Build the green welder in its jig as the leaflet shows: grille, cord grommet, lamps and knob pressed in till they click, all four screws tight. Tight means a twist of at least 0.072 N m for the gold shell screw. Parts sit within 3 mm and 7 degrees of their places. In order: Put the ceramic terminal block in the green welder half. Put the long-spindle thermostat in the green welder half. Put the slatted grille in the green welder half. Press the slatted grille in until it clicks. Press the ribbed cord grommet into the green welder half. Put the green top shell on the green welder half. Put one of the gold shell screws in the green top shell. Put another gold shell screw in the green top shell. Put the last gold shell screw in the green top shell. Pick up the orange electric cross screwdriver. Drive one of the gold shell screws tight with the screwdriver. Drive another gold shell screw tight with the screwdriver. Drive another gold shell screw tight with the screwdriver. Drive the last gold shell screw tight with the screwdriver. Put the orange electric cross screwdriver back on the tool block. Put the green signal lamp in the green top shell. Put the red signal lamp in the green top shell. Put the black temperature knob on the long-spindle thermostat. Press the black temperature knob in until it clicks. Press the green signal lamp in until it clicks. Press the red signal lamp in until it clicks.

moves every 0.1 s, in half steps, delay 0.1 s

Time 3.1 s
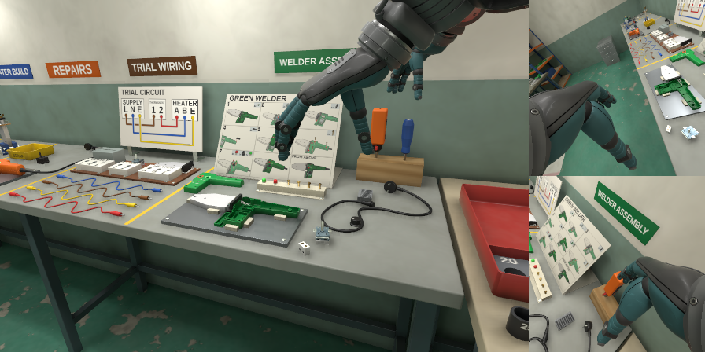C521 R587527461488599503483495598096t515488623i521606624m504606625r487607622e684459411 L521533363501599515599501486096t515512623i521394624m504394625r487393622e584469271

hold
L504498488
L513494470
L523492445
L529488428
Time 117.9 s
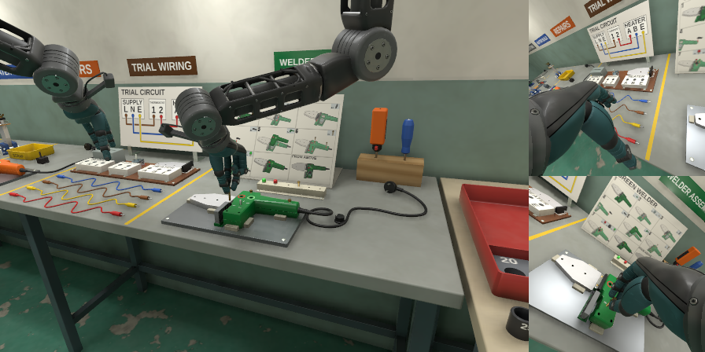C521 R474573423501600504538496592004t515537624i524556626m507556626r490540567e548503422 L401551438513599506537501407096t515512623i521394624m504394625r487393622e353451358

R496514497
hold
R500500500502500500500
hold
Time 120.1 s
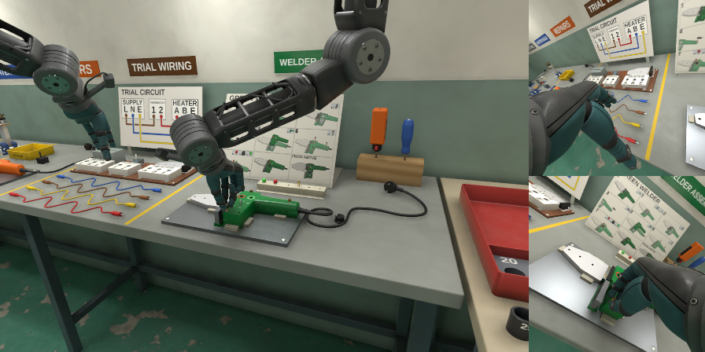C521 R473583421501600509538491592004t515537624i524556626m506556626r490540567e544504418 L402551438513599506537501407096t515512623i521394624m504394625r487393622e353451358

R500504500
hold
hold
hold
Rt500495500i500505500m500505500
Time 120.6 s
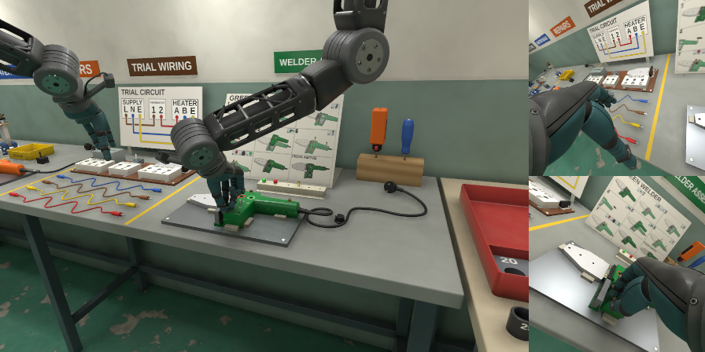C521 R473584421501600509538492592004t515537624i524556626m506556626r490540567e543504417 L402551439514599506537501407096t515512623i521394624m504394625r487393622e353451358

hold
hold
Rm500502500
R500496500
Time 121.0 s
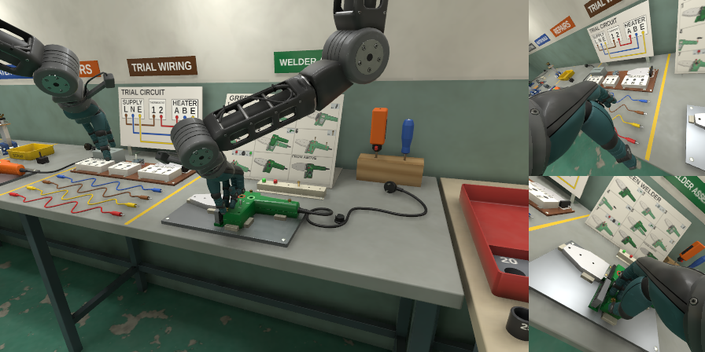C521 R473584421501600508538492592013t515532624i524561626m507561626r490540567e543504417 L402551439514599506537501407096t515512623i521394624m504394625r487393622e353451358

R500486498
R500478498
R500480498
R500486500
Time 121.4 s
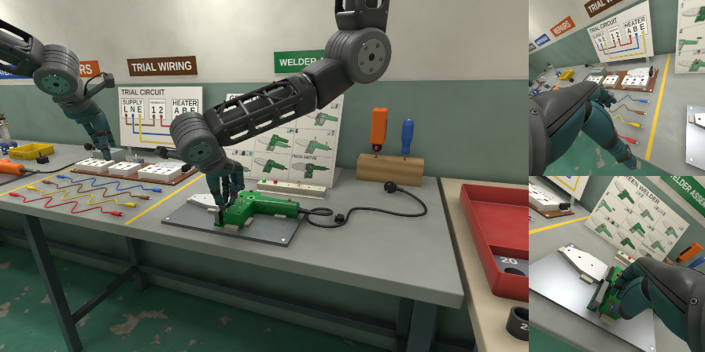C521 R473581421501600508538492592014t515532624i524561626m507561626r490540567e544504418 L402551439514599506537501407096t515512623i521394624m504394625r487393622e353451358

hold
hold
hold
R511486510500498500500t500499500i500501500m500501500
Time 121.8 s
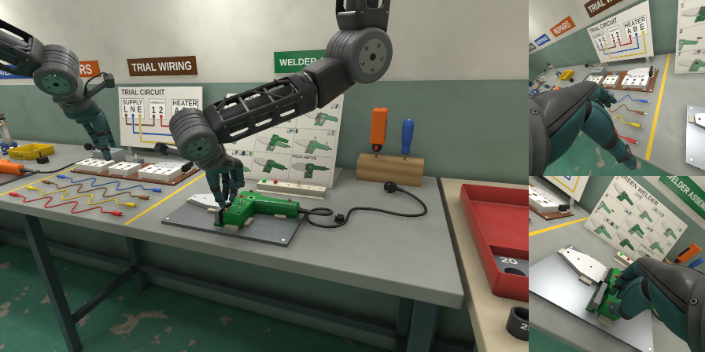C521 R473579421501600508538492592014t515532624i524561626m507561626r490540567e545504418 L402551439514599506537501407096t515512623i521394624m504394625r487393622e353451358

R523474522498494500500
R544474543498492500500e565492522
R558478559498492500500
R568484571498490500500
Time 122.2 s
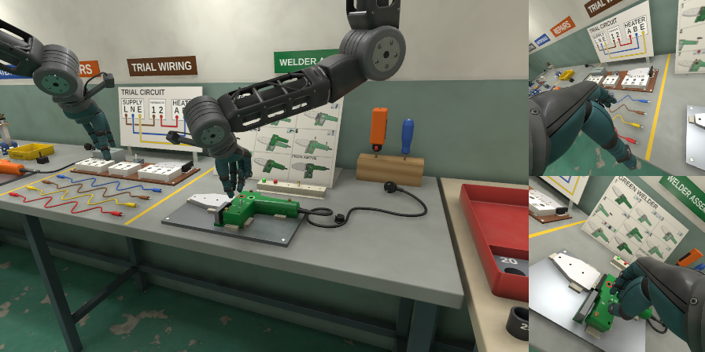C521 R480575427501600507534493594015t515532624i524562626m507562626r490540567e552503421 L401551439514599506537501407096t515512623i521394624m504394625r487393622e353451358

R571488578498490500500
R575494578498490500500e583464551
R575498576498490500500e579458551
R573502578498488500500e574454544
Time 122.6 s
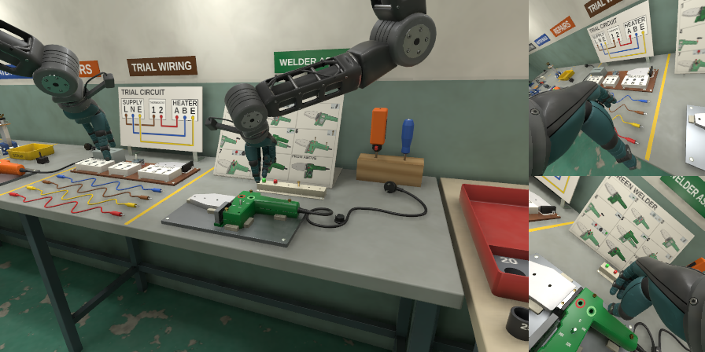C521 R495573443501600506527494596015t515532624i524562626m507562626r490540567e570497430 L402551438514599506537501407096t515512623i521394624m504394625r487393622e353451358

R573508578498488500500e569450537
R573514578498490500500
R571520576496490499500
R561528566496490499500
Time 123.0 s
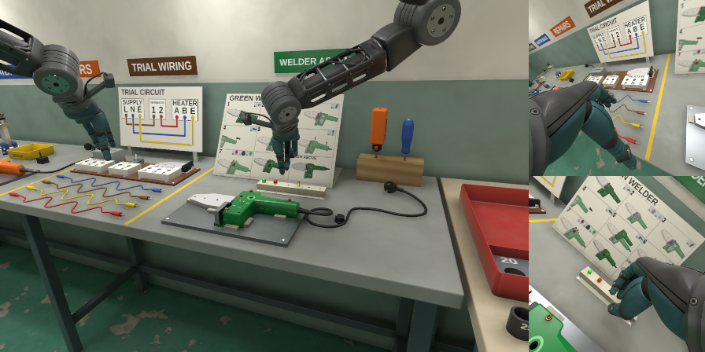C521 R511575459501600504519496598015t515532624i524562626m507562626r490540567e585487439 L402551439514599506537501407096t515512623i521394624m504394625r487393622e353451358

R550534554498492500500
R533536535500494500500
R519532519500496500500e498496510
R507520507
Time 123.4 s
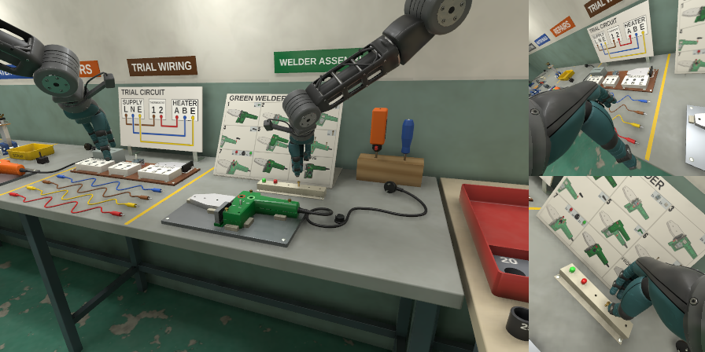C521 R520581469501600502514497599016t515532624i524562626m507562626r490540567e591481441 L402551439514599506537501407096t515512623i521394624m504394625r487393622e353451358

hold
hold
hold
R500510500
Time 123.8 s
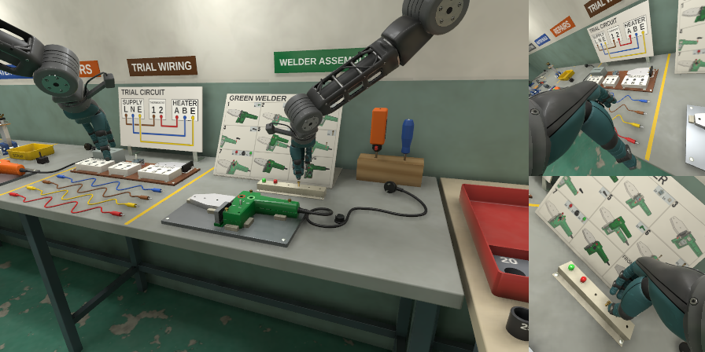C521 R521583470501600502513498599016t515532624i524562626m507562626r490540567e590481442 L402551438514599506537501407096t515512623i521394624m504394625r487393622e353451358

R500522502
R500526500
R498522500
R500516502
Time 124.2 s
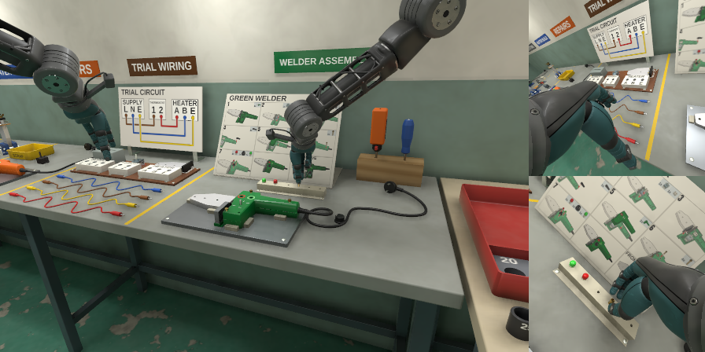C521 R521587470501600502513498599016t515532624i524562626m507562626r490540567e589483442 L402551439513599506537501407096t515512623i521394624m504394625r487393622e353451358

R500512502
hold
hold
hold
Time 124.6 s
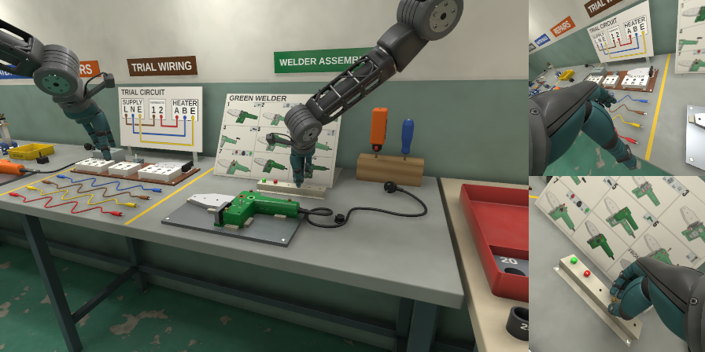C521 R521590470501600502513498599016t515532624i524562626m507562626r490540567e587484441 L402551439514599506537501407096t515512623i521394624m504394625r487393622e353451358

hold
Rt500505500i500494500m500494500
hold
Rt500505500
Rt500503499i499497499m500498499r500500499
R500492500t500504499i499497499m500497499r500500497
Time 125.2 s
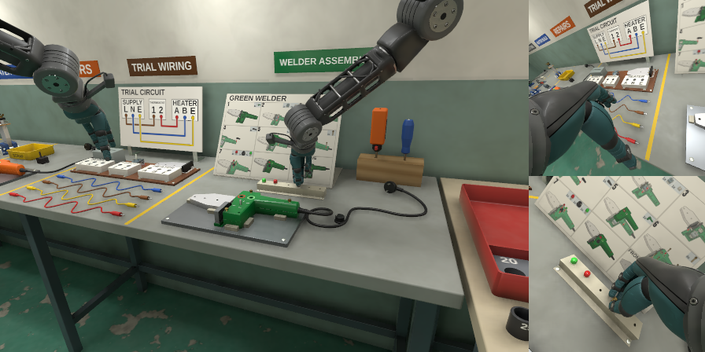C521 R521589470501600502513498599005t515537624i524556626m507557626r490540566e587484441 L402551439514599506537501407096t515512623i521394624m504394625r487393622e353451358

R500478500t500501499i500499499m500498499r500500499
R498466498t500502499i500498499r500500499
R497458495i500499500r500501498
R485454479e514488504
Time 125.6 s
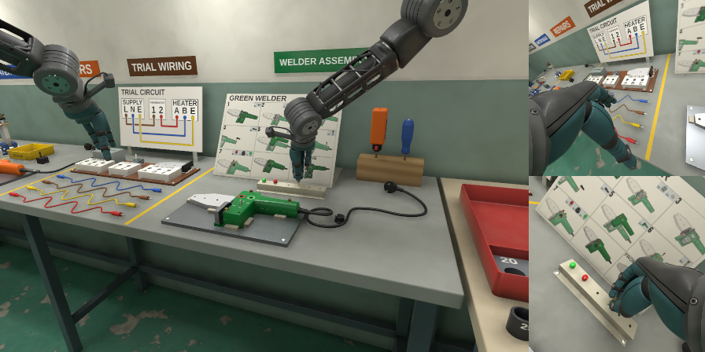C521 R521584470501600502513498599002t515538623i524555625m507555625r490540565e589482441 L402551439514599506537501407096t515512623i521394624m504394625r487393622e353451358

R468452459r500501497
R453456438
R443464423
R438474418502500502500
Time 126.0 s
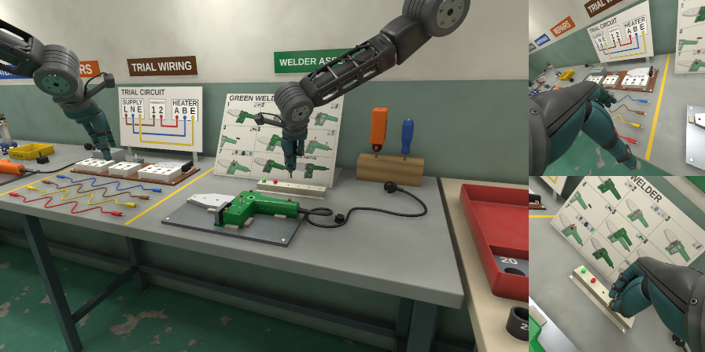C521 R513574460501600502513497599002t515538623i524555625m507555625r490541561e590482440 L402551439514599506537501407096t515512623i521394624m504394625r487393622e353451358

R434482415e455540477
R434488415e447542478
R436492417e442542471
R436496415e437540462
